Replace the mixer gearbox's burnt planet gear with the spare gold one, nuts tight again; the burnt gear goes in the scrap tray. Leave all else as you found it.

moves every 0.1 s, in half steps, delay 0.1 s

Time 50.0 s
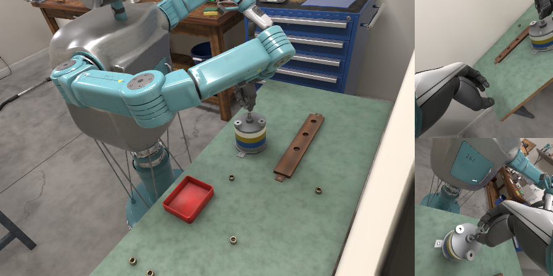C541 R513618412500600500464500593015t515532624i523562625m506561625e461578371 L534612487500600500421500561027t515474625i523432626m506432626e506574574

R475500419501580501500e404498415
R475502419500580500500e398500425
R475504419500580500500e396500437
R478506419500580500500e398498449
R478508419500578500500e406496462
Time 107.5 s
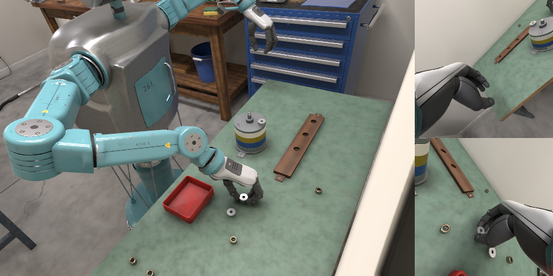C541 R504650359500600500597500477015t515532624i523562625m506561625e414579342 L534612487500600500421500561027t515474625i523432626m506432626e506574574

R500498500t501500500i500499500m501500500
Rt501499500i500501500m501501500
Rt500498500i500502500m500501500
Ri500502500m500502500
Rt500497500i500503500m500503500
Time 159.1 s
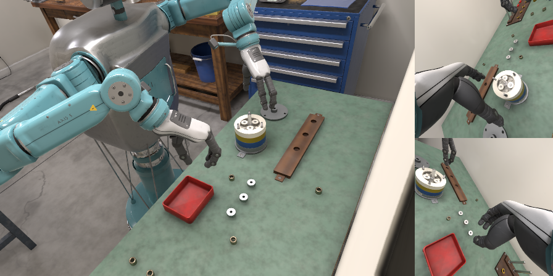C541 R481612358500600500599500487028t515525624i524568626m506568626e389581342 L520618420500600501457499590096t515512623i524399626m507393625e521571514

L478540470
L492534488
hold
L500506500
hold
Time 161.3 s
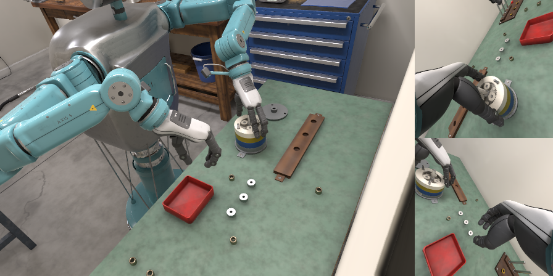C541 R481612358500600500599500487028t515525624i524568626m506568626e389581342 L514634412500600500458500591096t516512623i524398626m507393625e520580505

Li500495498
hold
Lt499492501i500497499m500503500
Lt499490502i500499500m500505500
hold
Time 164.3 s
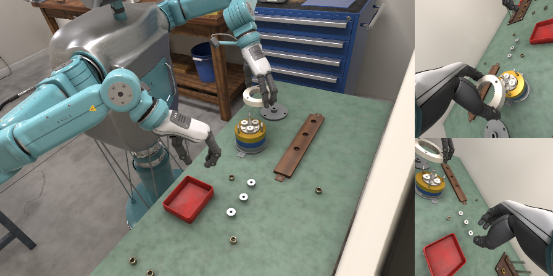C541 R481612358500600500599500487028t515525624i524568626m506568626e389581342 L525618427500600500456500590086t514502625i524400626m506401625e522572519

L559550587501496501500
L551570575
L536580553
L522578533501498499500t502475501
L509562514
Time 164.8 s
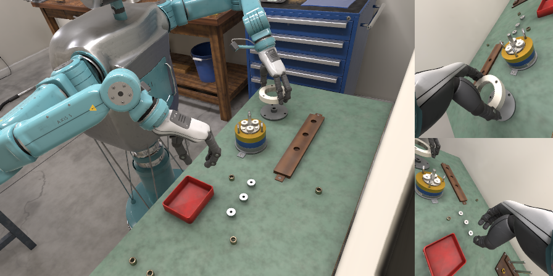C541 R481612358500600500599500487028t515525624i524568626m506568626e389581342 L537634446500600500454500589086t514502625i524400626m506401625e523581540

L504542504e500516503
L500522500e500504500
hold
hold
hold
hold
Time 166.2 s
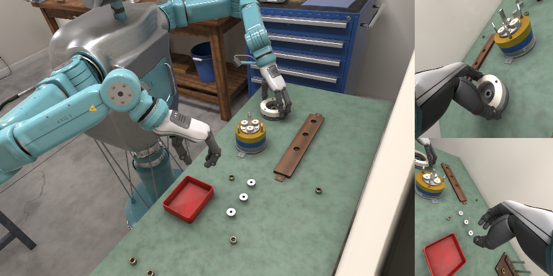C541 R481612358500600500599500487028t515525624i524568626m506568626e389581342 L538647448500600500453500588086t515502625i524400626m506401625e522588541

hold
hold
Lt500481501i500507501m500510500
L500502500t500494501i500502501m500503501
L500500500t500501500i500499500m500499500
Lt500501500i500499500m500499500
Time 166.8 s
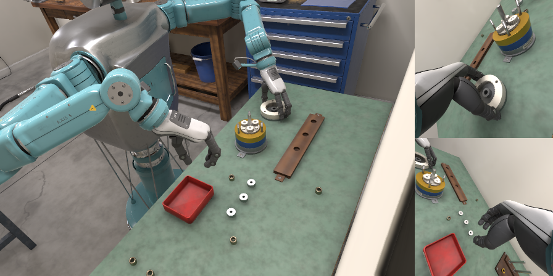C541 R481612358500600500599500487028t515525624i524568626m506568626e389581342 L538649447500600500453500588089t515503625i524398626m506400626e522589541

Lt500501500m500498500
Lt500501501i500499500m500498500
Lt500506499i500498499m500495500
Lt501507498i499497499
Li499496499
L500496500i500495498
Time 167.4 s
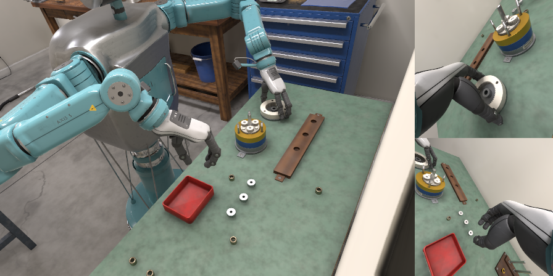C541 R481612358500600500599500487028t515525624i524568626m506568626e389581342 L538649447500600500453500588096t515511623i524397625m506395626e522589541

L500478500t500501500i500498499
L499458499
L496438496
L492422488e501456493
L480408469500502500500e502446470
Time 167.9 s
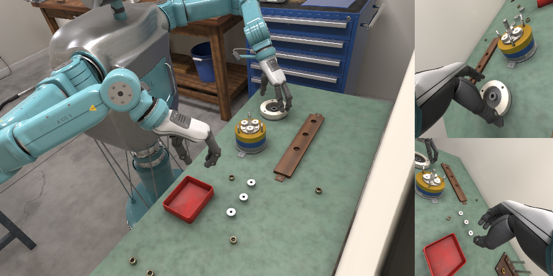C541 R481612358500600500599500487028t515525624i524568626m506568626e389581342 L538639447500600500453500588096t515513623i523398625m506394625e522586542

L466406448
L450420426500504500500
L440444411
L433468401500504500500e493472397
L435488399500504500500e487482397
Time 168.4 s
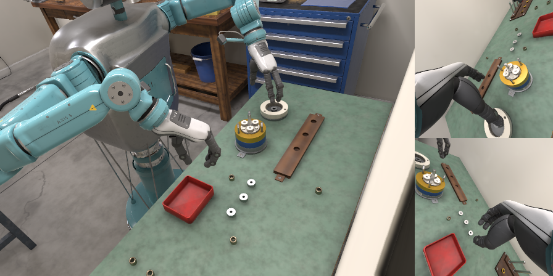C541 R481612358500600500599500487028t515525624i524568626m506568626e389581342 L526619430500600500455500589096t515512623i523398625m506394625e523574527

L443512414499504499500e485496412
L456532435
L474540463
L489536485
L497520497
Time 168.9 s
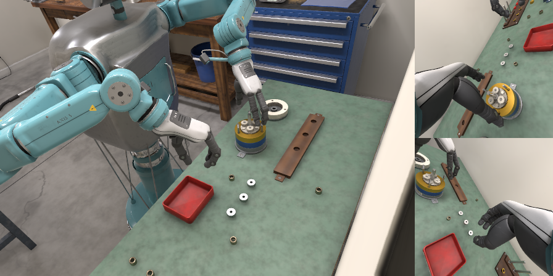C541 R481612358500600500599500487028t515525624i524568626m506568626e389581342 L514624412500600500457500590096t515512623i523398625m506394625e520573507

hold
hold
hold
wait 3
L501518499501500501500
L501538499
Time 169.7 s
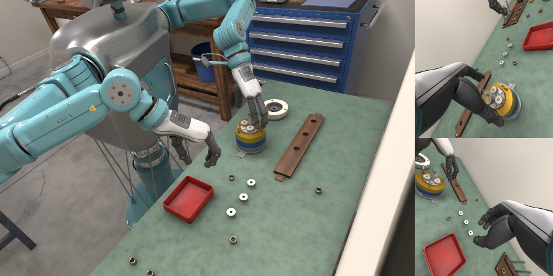C541 R481612358500600500599500487028t515525624i524568626m506568626e389581342 L514626412500600499457501590096t515512623i523398625m506394625e520575506

L500552500
L500552500
L500542500
L500528500
L500516500
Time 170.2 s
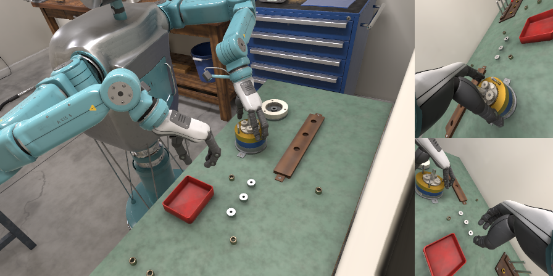C541 R481612358500600500599500487028t515525624i524568626m506568626e389581342 L515637412500600500457500590096t515512623i523398625m506394625e520582505

Li501496499
Li501496499
Lt500493502i501499500m500502500
L500500500t500490502m500504500
Lt500492501m500505500
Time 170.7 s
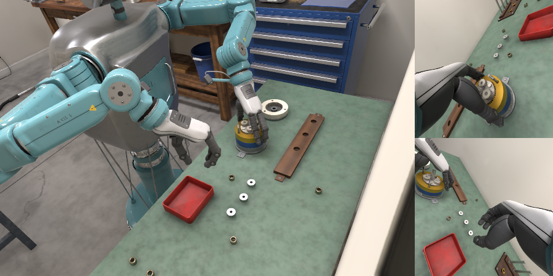C541 R481612358500600500599500487028t515525624i524568626m506568626e389581342 L515639412500600500457500590096t515511623i524395625m506395625e521583505

Lt499500500i500499500m500505500
Lt500501500m500505500
Lt500501500m500505500
L500500500m500505500
Lt500491502i499504501m500503500
Lt500475503i499511503m500510500
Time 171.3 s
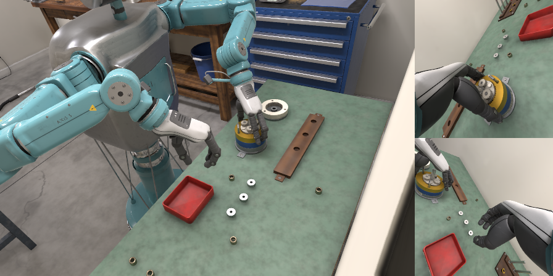C541 R481612358500600500599500487028t515525624i524568626m506568626e389581342 L515639412500600500457500590093t515507624i524396625m506402625e521583505

Lt501461500i499517503m500517499
Lt501458499i499518503m500520499
Lm500521499
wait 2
L501486499e500486500
L501474499e499476499
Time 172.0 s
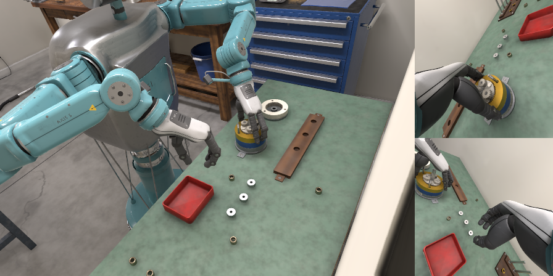C541 R481612358500600500599500487028t515525624i524568626m506568626e389581342 L514639412500600500457500590086t515503625i524400626m506402625e521583506

L501462499
L500456500
L500456500
L501454499
L501454499
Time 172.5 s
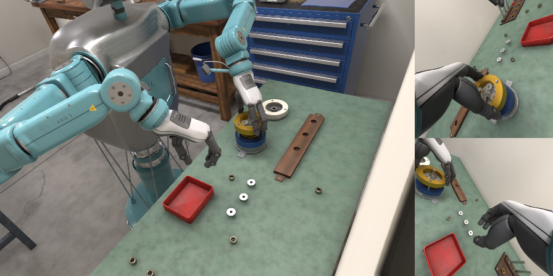C541 R481612358500600500599500487028t515525624i524568626m506568626e389581342 L514631412500600500457500590086t515503625i524401626m506402626e520578506

L501454501
L508452509
L516450525
L534462552
L551476578501498499500e513490579
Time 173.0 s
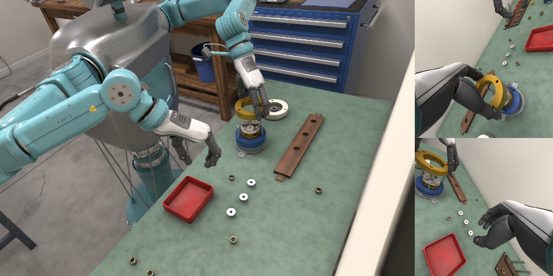C541 R481612358500600500599500487028t515525624i524568626m506568626e389581342 L517619416500600500457500590086t515502625i524400626m506402626e520573509

L564496594500496500500e513500594
L564510597500496500500e509512599
L564530594501496501500e504526592
L556546585501496501500e499530579
L542562564e498534557
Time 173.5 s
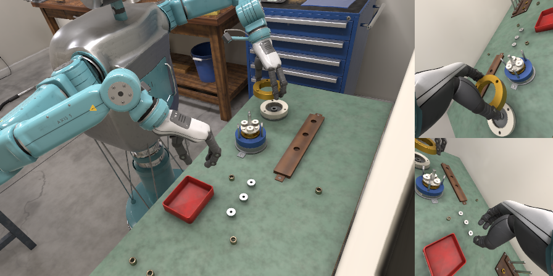C541 R481612358500600500599500487028t515525624i524568626m506568626e389581342 L533623440500600500454500589086t515502625i524400626m506402626e523575532

L526566540501498499500e498534536
L512556519e500528516
L505538507e500518506
L500516500e500508500
L500502500e500502500
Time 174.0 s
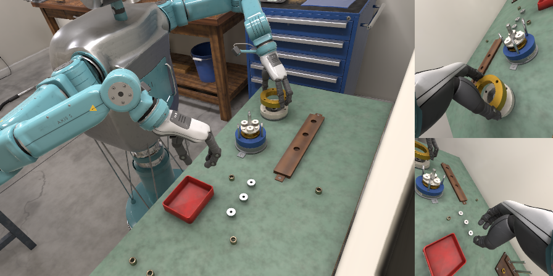C541 R481612358500600500599500487028t515525624i524568626m506568626e389581342 L538637448500600501453499588086t515502625i524400626m506402626e523583541

Lt500461499i499516503e500498500
hold
hold
hold
hold
L499494499
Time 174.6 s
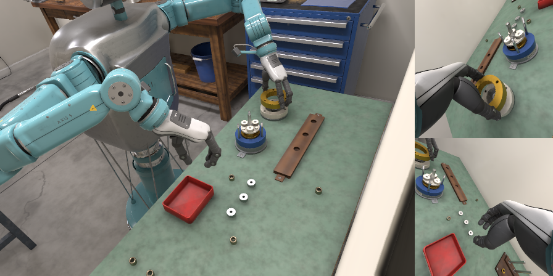C541 R481612358500600500599500487028t515525624i524568626m506568626e389581342 L538637448500600501453499588086t514502625i524399626m506402626e522583541

hold
hold
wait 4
L497514503497500500500
L496530504t502462499m500522498
L497532503
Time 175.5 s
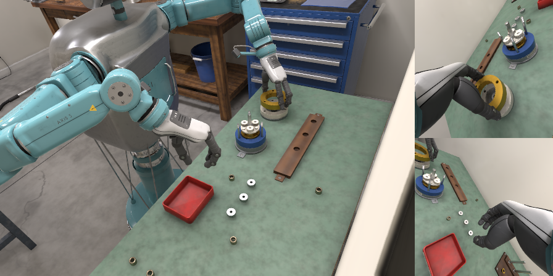C541 R481612358500600500599500487028t515525624i524568626m506568626e389581342 L538640448500600500453500588086t514502625i524399626m506402626e522584542

L499522499
L499510499
hold
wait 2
L500502500t501481502i499509502m500511500
L500500500t500499500i500501500m500501500
